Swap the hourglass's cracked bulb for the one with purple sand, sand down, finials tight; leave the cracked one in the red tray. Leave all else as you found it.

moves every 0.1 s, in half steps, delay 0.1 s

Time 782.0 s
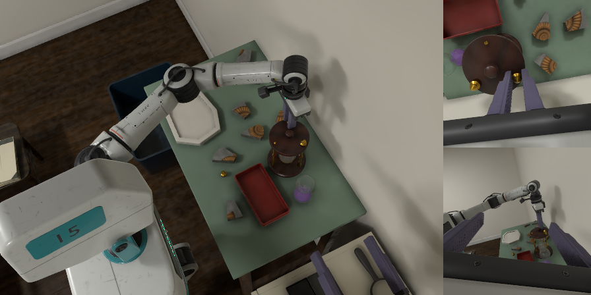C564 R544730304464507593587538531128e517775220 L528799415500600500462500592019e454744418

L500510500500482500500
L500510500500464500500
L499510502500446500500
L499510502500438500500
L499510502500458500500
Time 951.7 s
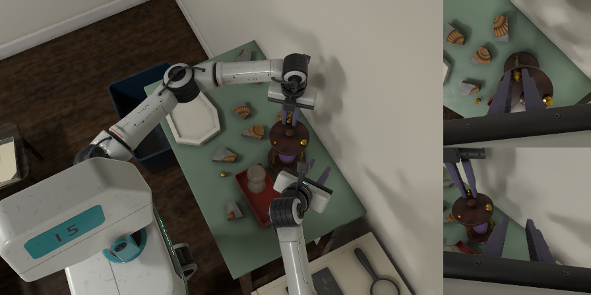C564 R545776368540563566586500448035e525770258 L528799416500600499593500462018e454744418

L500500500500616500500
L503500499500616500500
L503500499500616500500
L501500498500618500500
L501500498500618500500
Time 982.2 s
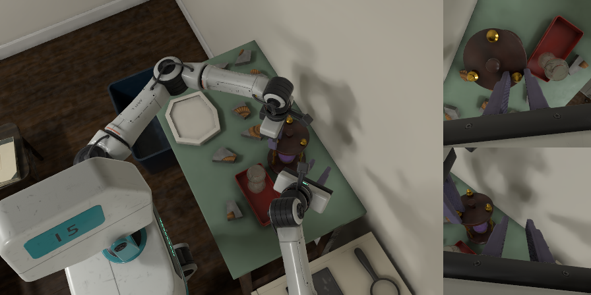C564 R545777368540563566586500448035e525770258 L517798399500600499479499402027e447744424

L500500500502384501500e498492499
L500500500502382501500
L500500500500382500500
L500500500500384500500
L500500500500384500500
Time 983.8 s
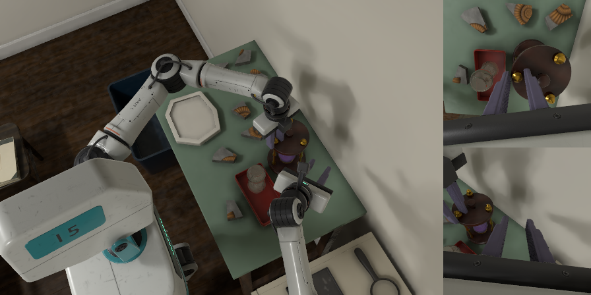C564 R545776368540563566586500448035e525770258 L517798399501600500577500564027e446741424

hold
hold
hold
L500500500499502502500
L500500500500540500500
L500500500500588500500
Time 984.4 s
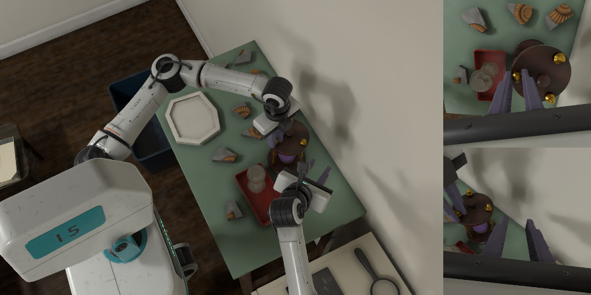C564 R545776368540563566586500448035e525770258 L517798399500600500578500563018e446741424

L500500500500610500500
L500500500500614500500
L500502500500616500500
L500502500500618500500
L500502500500618500500
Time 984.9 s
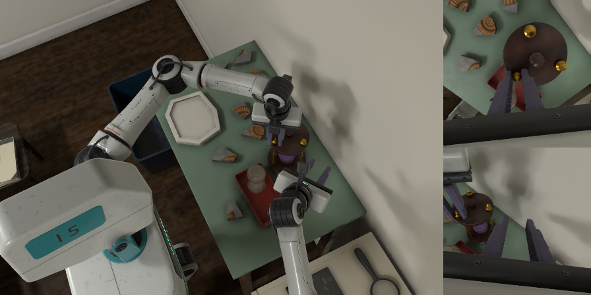C564 R545776368540563566586500448035e525770258 L517798399500600500595500470018e447743424

L500502500500616500500
L500502500500616500500
L500502500500616500500
L500502500500616500500
L500502500500618500500
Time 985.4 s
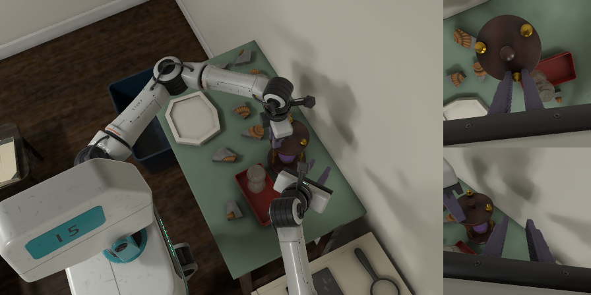C564 R545776368540563566586500448035e525770258 L517798399500600500515500401018e447744424

L500502500500618500500e497496501
L500502500500616500500
L500502500500616500500
L500502500500616500500
L500502500500616500500
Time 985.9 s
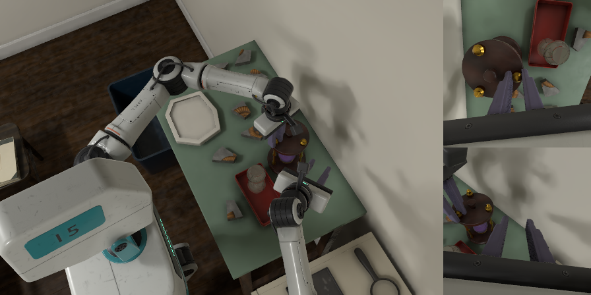C564 R545777368540563566586500448035e525770258 L517798399500600500418500443018e447744424

L500502500500618500500
L500502500500618500500
L500502500500616500500
L500502500500616500500
L500502500500616500500
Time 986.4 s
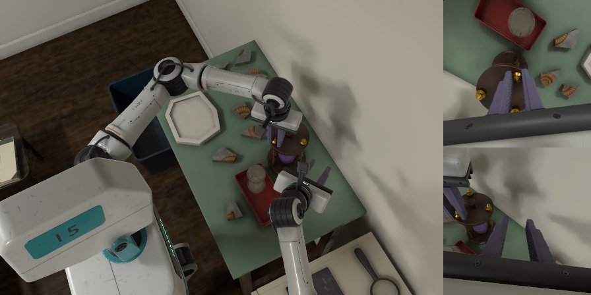C564 R545777368540563566586500448035e525770258 L517798399500600500413500549018e447745424

L500502500500616500500
L500502500500614500500
L500502500500576500500
L500502500500530500500
hold
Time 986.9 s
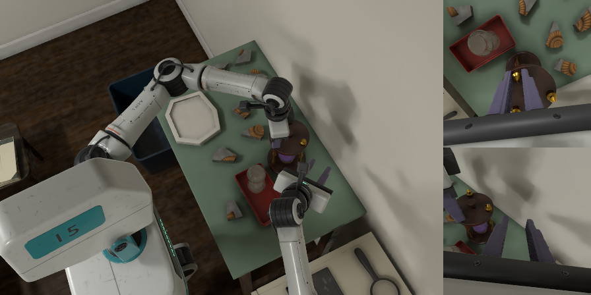C564 R545776368540563566586500448035e525770258 L517798399500600500495500600018e447746424

hold
L500502500500500500510
L500502500500500500509
hold
hold
L499500502500496500500
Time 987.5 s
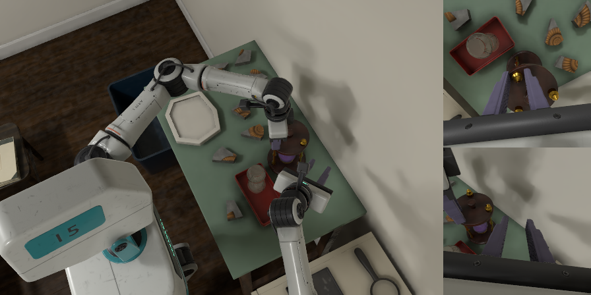C564 R545777368540563566586500448035e525770258 L517799399500600500496500600028e447746424

L499498502500458500500
L500498500500412500500
L500500500500390500500e500492500
L500500500500384500500
L500500500500382500500
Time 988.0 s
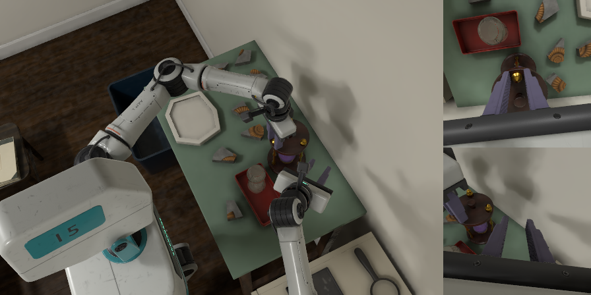C564 R545776368540563566586500448035e525770258 L517799399500600500444500583027e447745424

L500500500500384500500
L500500500500384500500
L500498500500384500500
L500500500500384500500
L501500498500384500500
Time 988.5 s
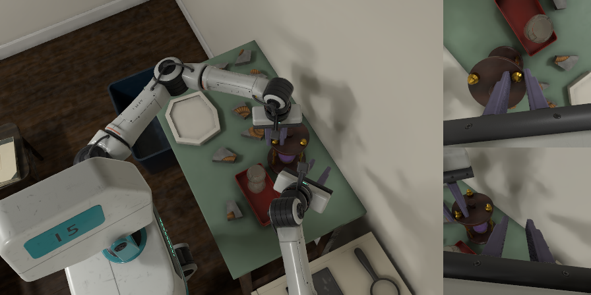C564 R545777368540563566586500448035e524770258 L517799399499600501401500486027e447745424

L501500498500384500500e496490501
L500500500501382498500
L500498500501382498500
L500500500500384500500
L500500500500384500500
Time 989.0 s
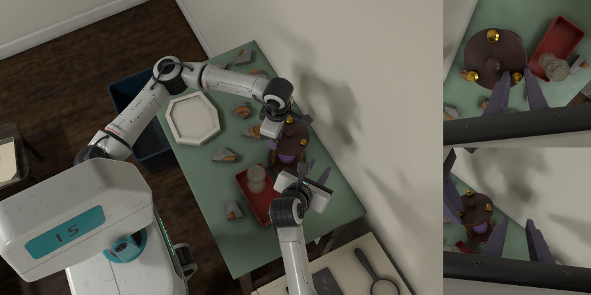C564 R545776368540563566586500448035e525770258 L517799399500600500469500405027e447743424

L500500500500384500500
L500500500500384500500
L500500500500384500500
L500498500500384500500
L500498500500384500500
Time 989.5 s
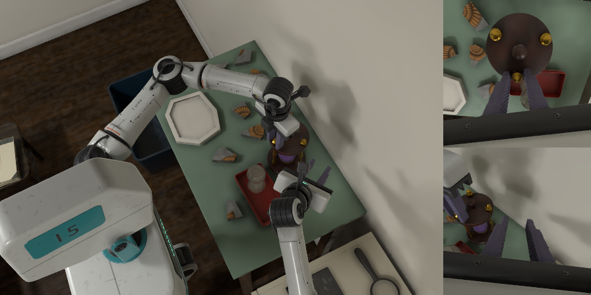C564 R545776368540563566586500448035e525770258 L517799399500600500572500430027e447743424

L500500500500382500500
L500500500500382500500
L500500500500384500500
L500500500502388501500
L499500502502424501500
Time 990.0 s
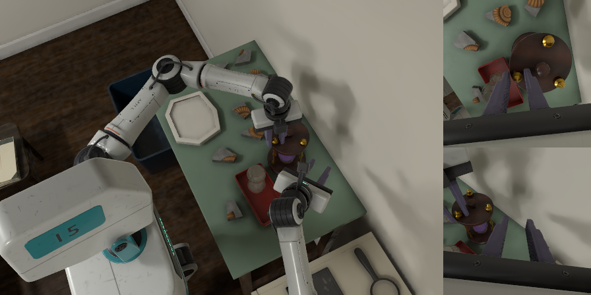C564 R545777368540563566586500448035e525770258 L517798399500600499594500534027e446743424

L500500500500470500500e498490499
hold
hold
L500500500500500500473
hold
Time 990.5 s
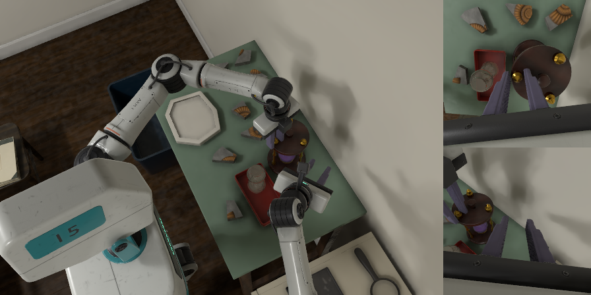C564 R545776368540563566586500448035e525770258 L517798399500600500577500564027e446741424

hold
hold
L500500500500504500500
L500500500500540500500
L500500500500588500500
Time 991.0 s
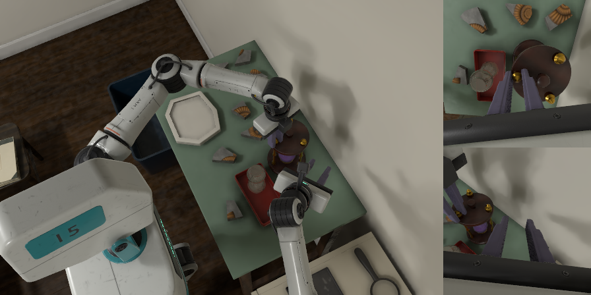C564 R545776368540563566586500448035e525770258 L517798399500600500580500560019e446742424

L500500500500612500500
L500500500500616500500
L500500500500616500500
L500500500500616500500
L500500500500616500500
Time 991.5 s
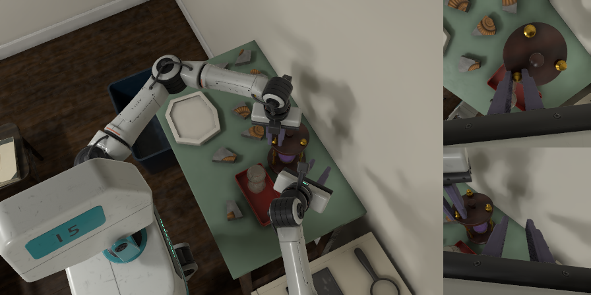C564 R545777368540563566586500448035e525770258 L517798399500600500595500470019e447743424

L500500500500616500500
L500500500500616500500
L500500500500618500500
L500500500500618500500
L500500500500616500500
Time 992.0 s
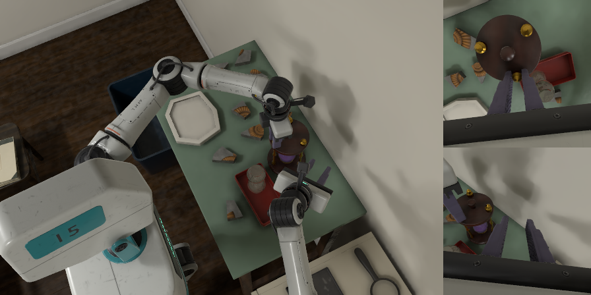C564 R545777368540563566586500448035e525770258 L517798399500600500515500401019e447744424

L500500500500616500500
L500500500500616500500e500498500
L500500500500616500500
L500500500500618500500
L500500500500618500500
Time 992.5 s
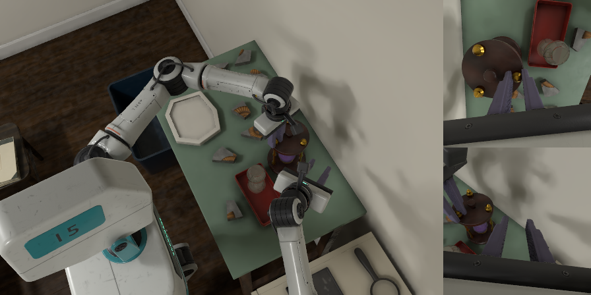C564 R545776368540563566586500448035e525770258 L517798399500600500412500453019e447745424

L500500500500616500500
L500500500500616500500
L500502500500616500500
L500502500500616500500
L500502500500618500500
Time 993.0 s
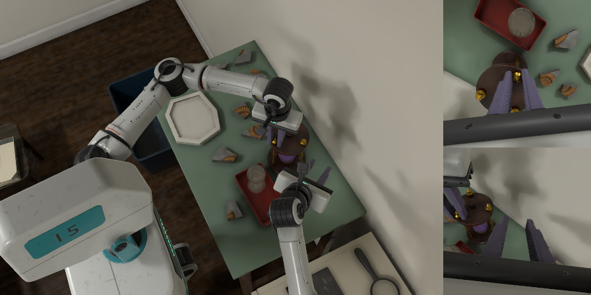C564 R545777368540563566586500448035e525770258 L517798399500600500413500549019e447745424

L500502500500618500500
L500502500500614500500
L500502500500576500500
L500502500500528500500
hold
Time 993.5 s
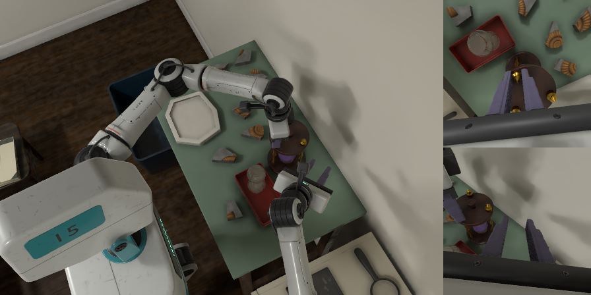C564 R545776368540563566586500448035e525770258 L517799399500600500493500600019e447746424

L500502500500500500500
L500502500500500500510
L500502500500500500508
hold
hold
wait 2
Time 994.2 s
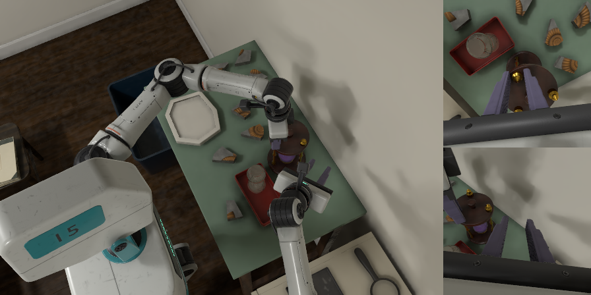C564 R545777368540563566586500448035e525770258 L517799399500600500496500600027e447746424

L500498500500496500500
L500498500500460500500e497494501
L500498500500416500500
L500500500500394500500
L500502500500388500500
